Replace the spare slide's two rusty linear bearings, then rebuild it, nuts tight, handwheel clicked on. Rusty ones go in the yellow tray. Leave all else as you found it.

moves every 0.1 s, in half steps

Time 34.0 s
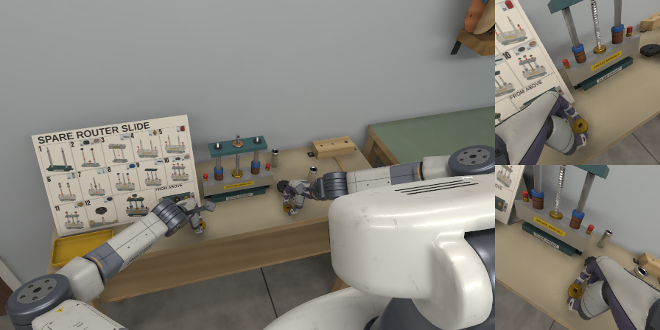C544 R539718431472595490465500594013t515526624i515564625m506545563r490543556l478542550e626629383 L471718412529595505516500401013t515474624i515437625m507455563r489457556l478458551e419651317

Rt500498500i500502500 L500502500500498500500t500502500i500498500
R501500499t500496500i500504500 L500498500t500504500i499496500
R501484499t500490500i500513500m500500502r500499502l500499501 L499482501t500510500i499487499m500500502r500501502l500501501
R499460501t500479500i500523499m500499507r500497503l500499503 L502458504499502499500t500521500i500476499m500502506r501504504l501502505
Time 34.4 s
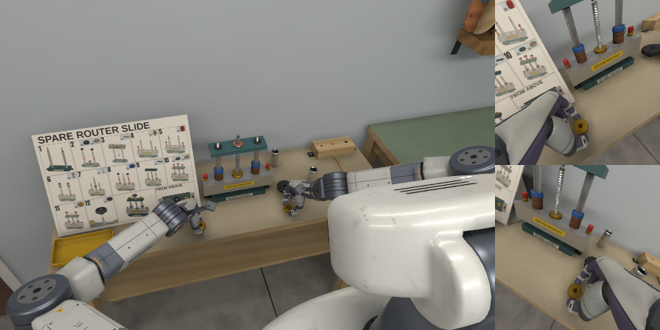C544 R540717431472595490466500594020t515522624i515569626m506545563r490543556l478541551e627628383 L471717412529596505517500401021t515479624i515431626m507455563r490457556l478458551e419651316

R495428509500500503500t500485500i500517499m500498508r500498506l501498506 L502426510501500496500t500514500i500482500m500501506r500501505l500501504
R491408513499502507500t500492500i500508500m500499507r500499504l500500504 L502408515501498493500t500507500i500491500m500500506r500501503l501502504
R485400519496504510500m500500505l500499502 L504400522501496490500t500499500m500500506r500499505l501501504e492460509
R484398521495506512500t500501500r500500502l500500502 L504400528502494489500i500501500l501501504e495458514
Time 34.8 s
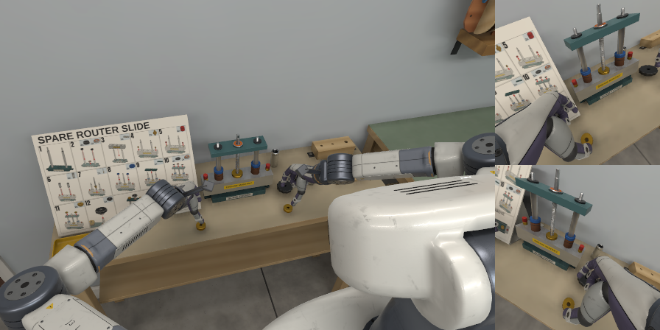C544 R538700433468594490467499594042t515507624i515586625m506543572r490541561l478540556e628618383 L472699415534594506518500402043t515493624i515414625m507456571r490459561l478461556e417644317

R483398522495506512500 L506398529502494489500
R483398522495506512500m500500501r500500502e501444493 L506396529504494487500r500500502l500500502
R483396522496506513500r500500502l501500502 L507396528504494487500
R480400525498506511500r500500502 L504402531502494489500r500501501
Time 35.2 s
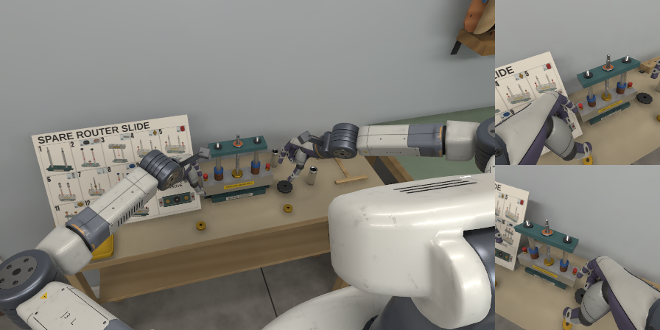C544 R534678438459590488472500596041t515508624i515585626m506543574r490540564l478540558e629607382 L473678421541591510522501403041t515492624i515414625m507456574r490459565l479461560e417636320

R473412538498506509500r500500502 L505412545501494490500r500501501
R463424553496504507500l500500501 L507422566501496490500
R452448567497502506500 L510448584
R444474573 L511476591e557482568
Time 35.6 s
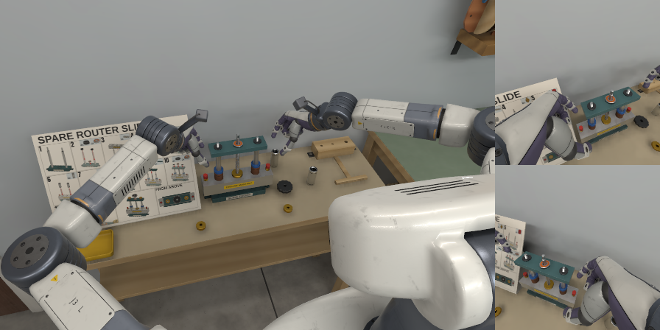C544 R528663446454588488474500597041t515508624i515585626m506543574r490540566l479539559e622604384 L475663431547588512525500403041t515492624i515414625m507456574r490460566l479461560e423631330

R447510555 L520510573
R453536528 L526534548
R465548506 L528548523501498501500
R473544497 L523546510
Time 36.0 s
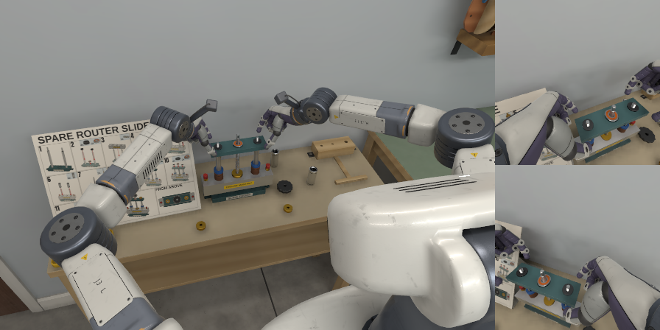C544 R516667455454588487474500597041t515508624i515585626m506543574r490540566l479539559e610609387 L480667445547588511525499403041t515492624i515414625m507456574r490460566l479461560e432632339

R487528496 L513528504
hold
R500500500
hold
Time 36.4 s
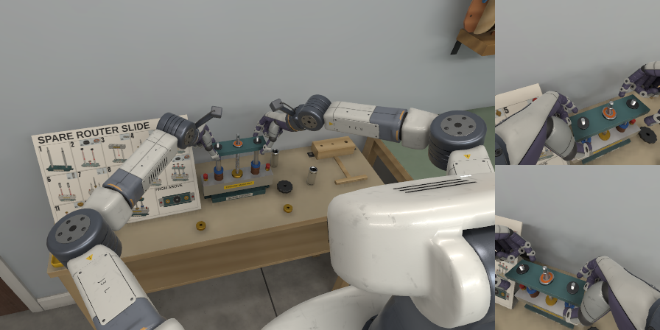C544 R515671455453588488475500597041t515508624i515585626m506543574r490540566l479539559e608611388 L481670446546588512525500403041t515492624i515414625m507456574r490460566l479461560e433634339

hold
L500500500
L500502500
L499502501
hold
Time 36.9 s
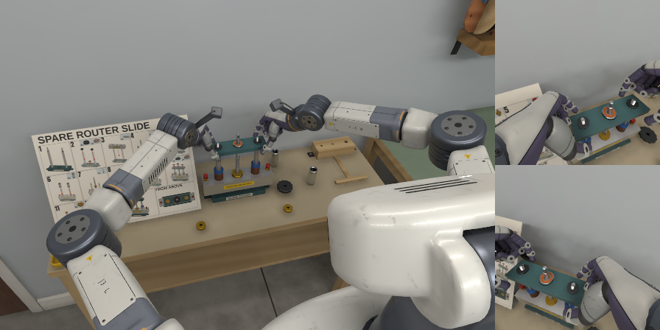C544 R515670455453588488475500597041t515508624i515585626m506543574r490540566l479539559e608611388 L481671446546588512525500403041t515492624i515414625m507456574r490460566l479461560e433634339

hold
hold
Rt500512500i500490500 Lt500489500i500512500
Ri500489500
Rt500511500i500489500 Lt500489500i500512500
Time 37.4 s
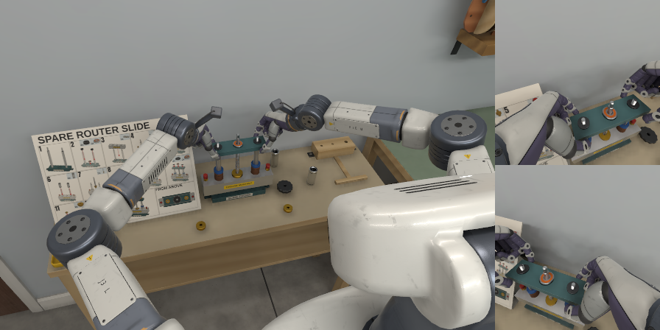C544 R515670455453588488475500597029t515516624i515578626m506543574r490540566l479539559e608611388 L481671446546588512525500403030t515484624i515423626m507456574r490460566l479461560e433634339

Ri500499499 Lt500499500i500502500
Rt501505499i501491498m500500499r500500499l500500499 Lt501495499i501508499r500500499l500500499
Rt502513498i502483497m500500497r500500497l500500497 Lt501487498i502516497m500500497r500500497l501500497
Rt502519496i503477495l501500497 Lt502480496i503522495
Ri502479496m500500497r500500497 Lm500500497r500500497l501499497
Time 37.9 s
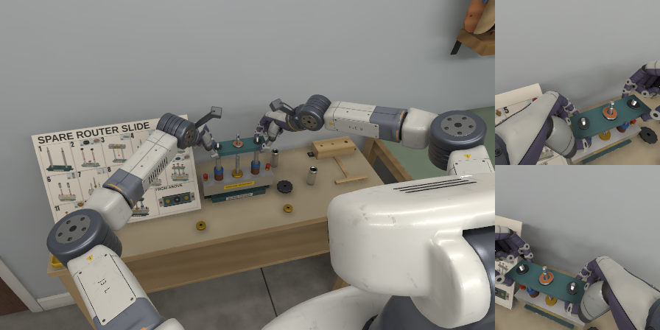C544 R515671455454588488475500597027t515517624i515575625m506543572r490540563l478539557e608611388 L481671446546588512525500403027t515483624i515426625m507456572r490460564l479461557e433634339

R500490500t501522495i502478495m500500497r500500497l501501498 L501490499t502477495i503523494m500500497r500500497l501500497
R500472500m500500497l501500498 L501472499m500500497l500500498
R500454500m500500497r500500497l500500498e501472496 L500454500m500500497r500500497l500500498
R500446497m500500497l500500498 L500446500m500500497r500500497l500500498
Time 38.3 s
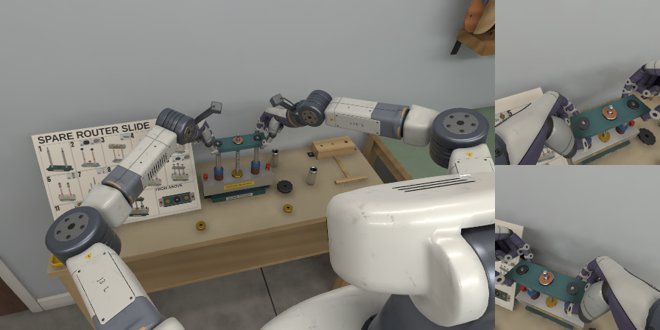C544 R515667455454588488475500597026t515518624i515575625m506543568r490540561l479540555e609608387 L481667446546588512526500403027t515483624i515426625m507456568r490460561l479461555e433632340

R500442497m500500497r500501497l500500498 L500444497
R500444500 L501444499m500500497r500499498l500499498e500466506
R502448489m500501497r500501498l500501498 L504446487
R510454466 L508452467
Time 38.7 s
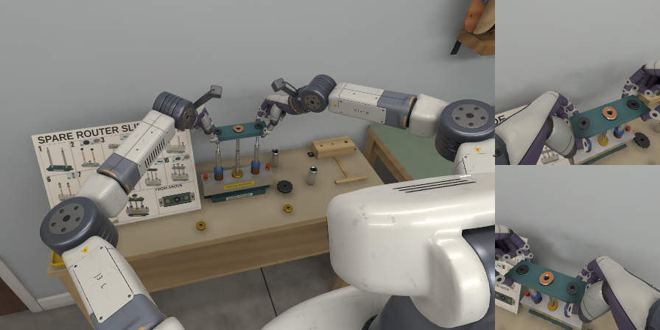C544 R515655454453588488475500597026t514518624i515575625m506544565r490541558l479540552e610603386 L481655445546588512526500403027t515483624i515426625m507456565r490459558l479460552e432626340

R517470437 L517470437m500499498r499499499l500499499
R524490411m500501499r499501499l500501499 L524492411
R524526408 L523526407
R520562424 L519562423r500499499l500499499
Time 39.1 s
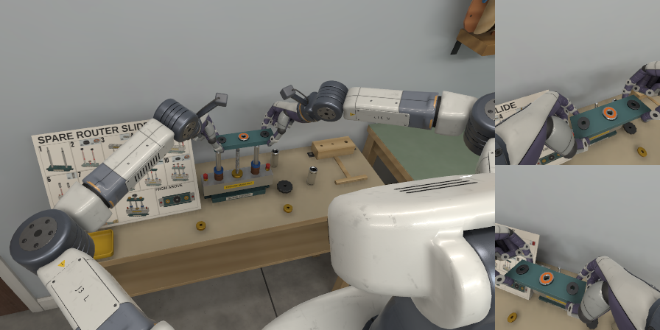C544 R519653438453588489475499597027t514518624i515575625m506545563r490542556l478542551e620596382 L486653430546588513526501403027t515483624i515426625m507455563r490459557l478459551e424627331

R512592451 L512592451e476540464
R507608474 L506610476e488544475
R504612487 L502612489e498548485
R502612491 L504612490e502548489
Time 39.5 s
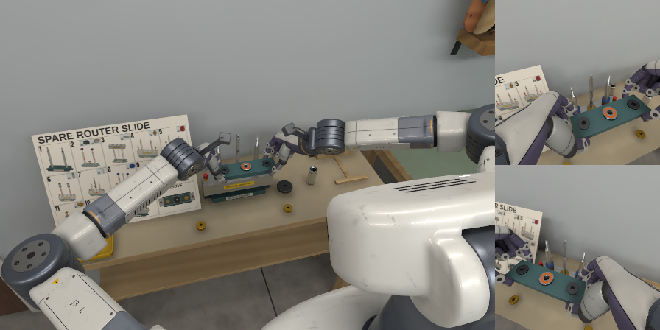C544 R521674431453588488475500597027t515518624i515575625m506545563r490542556l478542551e622605384 L487674423546588512526500403027t515483624i515426625m507455563r490458556l478458551e421636326

R502610491 L502610491e507550490
R502610491 L501612490e509552490
R502610491 L501612490e511554488
R502610491 L502610491e514552491
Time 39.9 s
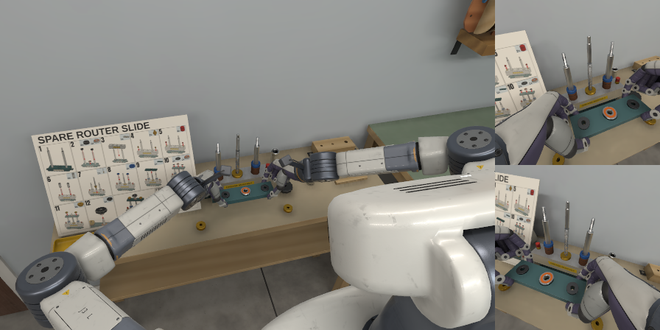C544 R521697430454588488474500597027t514518624i515575625m506545563r490542556l478542551e620620386 L488698421546588512525500403027t515483624i515426625m507455563r490458556l478458551e423647324

R502598491 L501598493e517548494
R503582494 L503582494e515538495
R501562496 L501560496e513528498
R500542497 L500540497
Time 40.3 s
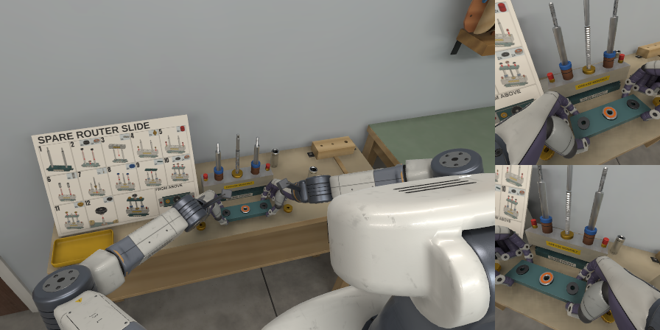C544 R521715428454588488474500597027t514518624i515575625m506545563r490542556l478542551e619634385 L488715420546588512525500403027t515483624i515426625m507455563r490458556l478458551e426655323

R500522500 L499524499
R500508500
hold
hold
Rt501516497i502483497r500501500 L501506501t501484497i502518496r500499500
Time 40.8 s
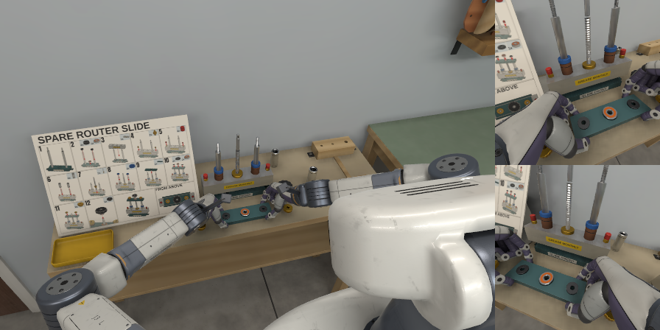C544 R521718428453588488474500597027t515518624i515575625m506545563r490542556l478542551e618636385 L488718419546588512525500403027t516483624i515426625m507455563r490458556l478458551e426656323

R500508500500502500500t500506499i500494499 L501506501500498500500t500494499i500506499
R500506500t500499500i500501500r500499500 L501504501t500501500i500499500r500501500
R500502500t500497500i500503500r500499500 L500500500t500503500i500497500r500501500
R500484500t500495500i500505500 L500482500t500505500i500495500
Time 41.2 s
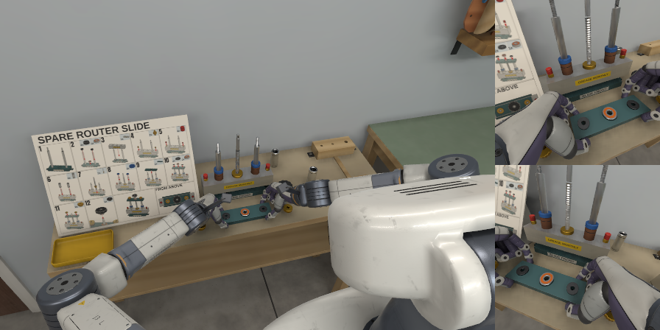C544 R521718428453588488475500597031t515516624i515578625m506545563r490542556l478542551e618636385 L488718420546588512526500403031t515485624i515423625m507455563r490458556l478458551e426657323

R502458504500502500500t500494500i500505500m500499505r500500503l500498504 L497458506t500505500i500494500m500501505r500501504l500502504
R500430524500510503500t500497500m500498507r500499504l500499503 L490430523503490497500t500503500m500501506l500501503
R499418545500520506500i500501500m500498507r500499508l501498506e499452507 L478416539503478494500t500501500i500498500m500500506r500501507l501502506e498472514
R499414561500530506500m500500506l501499504 L471414552503470494500t500499500m500500506e502470521
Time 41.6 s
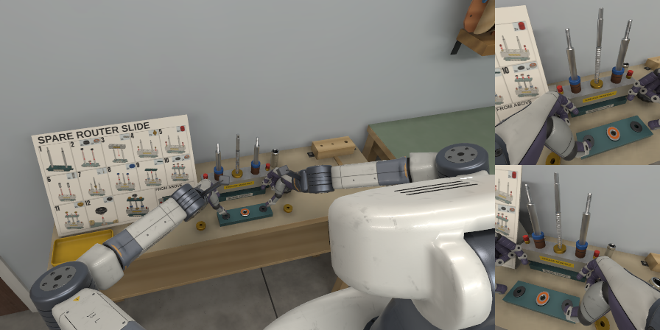C544 R521703435450586493485499599035t515512624i515582625m506543570r490540562l478540556e619629386 L485703425547586518536500407037t515489624i515418625m507456569r490460562l478460556e425653324

R498416568499532507500m500500505l500500503 L469416561504468493500i500501500m500500505r500500504l500500503
R496416570499532507500r500500502l500500502 L470416562504468493500m500501504r500500502l500500502
R496422567500532508500 L473422559504468493500r500500502l500500502
R484456556500526506500r500500501 L489456557503474494500
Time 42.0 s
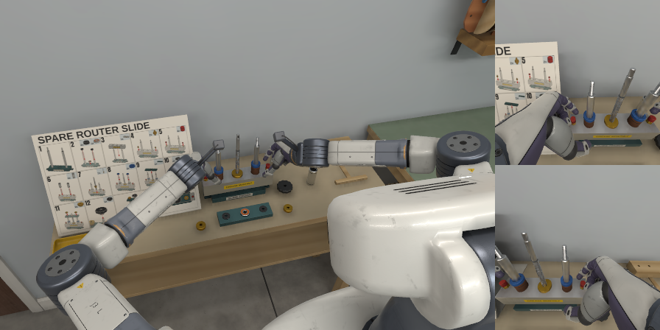C544 R520687449445583505508500600035t515512624i515582625m506543574r490540565l478539559e616622387 L479687438546583531556500417035t515488624i515419625m507457574r490460565l478460559e428648330

R471496541499518504500l501500501 L507498549501480496500
R463528526500510503500 L519526542
R469538513 L521536527e529512518
R482526502 L515526511e516506512
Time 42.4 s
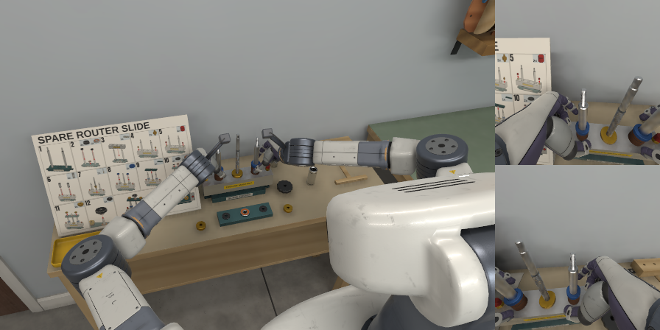C544 R514692454444583508514500599035t515512624i515582625m506543574r490540566l479539559e608626388 L482692446545582534561499421035t515488624i515419625m507457574r490460566l478460559e435650336

L507510501
hold
hold
Rt500506500i500494500 Lt500494500i500506500
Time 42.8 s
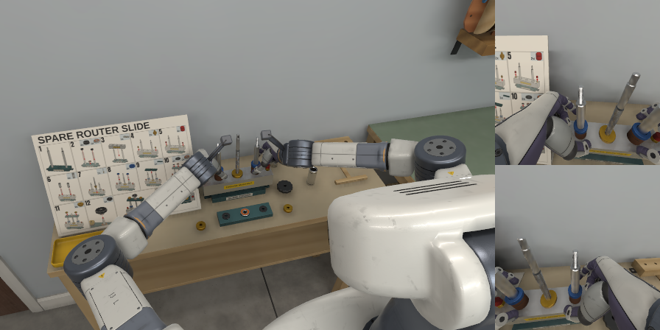C544 R513692454444582508514500599035t515512624i515582625m506543574r490540566l479539559e607627389 L483692446545582534561500421035t515488624i515419625m507457574r490460566l478460559e436650336

Rt500512500i500488500 Lt500488500i500512500
Rt500512500i500488500 Lt500488500i500512500
R500500500t500510500i500488500 Lt500490500i500513500
Rt500509500i501489500 Lt500491500
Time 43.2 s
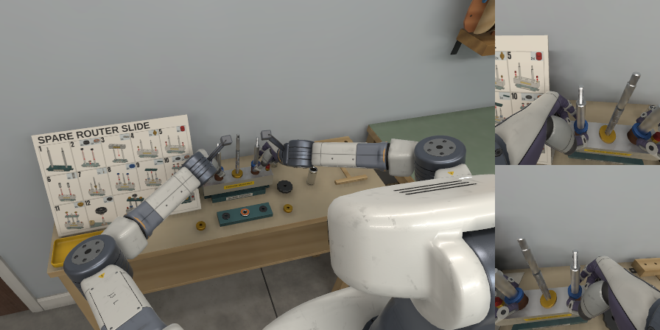C544 R513692454444582508514500599017t515524624i515569626m506543574r490540566l479539559e607627388 L483692446545582534561500421016t515476624i515432626m507457574r490460566l478460559e436650336

Rt500509500i500494500 Lt500491500
Rt500500499i501496499 Lt500499499i501504498
Rt500504498i501492497m500500498r500500498l500500498 Lt500496498i501509497m500500498r500500498l501500498
R500498500t501505498i502490497m500500497r500500497 L499498501t501495498i502511497m500500497r500500497
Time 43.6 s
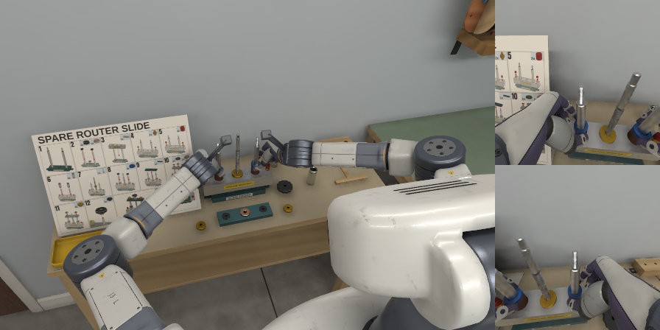C544 R513692454444582508514500599014t515525624i515566625m506543573r490541565l479539558e607627388 L483692446545582534561500421014t515475624i515435625m507457573r490460565l479460558e436650336

R499482499t501508498i501489497m500500497l501500497 L500482500t500492498m500500497l501500497
R499460499i501490498m500500497r500500497 L500460500m500500497r500500497
R499438499m500500497r500500497l501501498 L501438499t500491498i501508498m500500497r500500497l500500498
R501422499m500500497l500500498e508450500 L501422499t501491498m500500497l500500498e496484502
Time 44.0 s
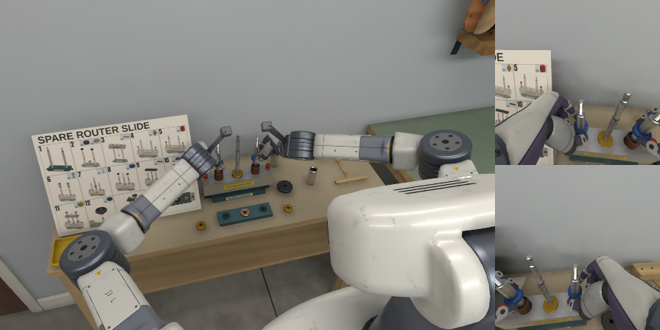C544 R513683454444582508514500599013t515526624i515566626m507543569r490540561l479540555e608623389 L483683446545582534561500421014t515475624i515435625m507457569r490460561l479460555e435647337

R501416499m500500497r500500497l500500498 L500416500m500500497r500500497l500500498e490458508
R499414499 L500414500e489446509
R499416499m500500497r500501497l500501498 L500412500m500500497r500499497l500499498e492450509
R501414496 L500416494e495462506
